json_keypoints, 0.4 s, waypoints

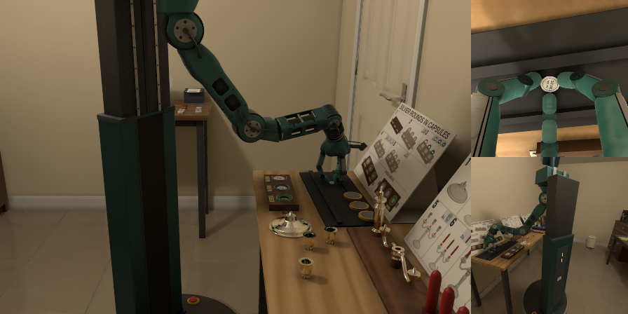R 375 418 22, 0 0 -100, -1 -100 0, 24, tips 0 -21 153, 17 10 153, -17 10 153. Base. Camera 968 -994 602, -55 77 -32, 81 58 0
{"arm": {"points": [375.5, 418.4, 141.7, 375.6, 439.9, 21.6, 375.3, 396.1, 21.8], "thumb": [0.0, -20.5, 152.7], "index": [17.4, 10.0, 152.5], "middle": [-17.3, 10.0, 152.6]}, "base": [0.0, 0.0, 0.000]}

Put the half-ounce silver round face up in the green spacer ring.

{"arm": {"points": [375.6, 418.6, 140.0, 375.7, 436.8, 19.9, 375.5, 399.6, 20.0], "thumb": [0.0, -15.2, 152.5], "index": [13.4, 8.0, 152.5], "middle": [-13.4, 8.0, 152.5]}}
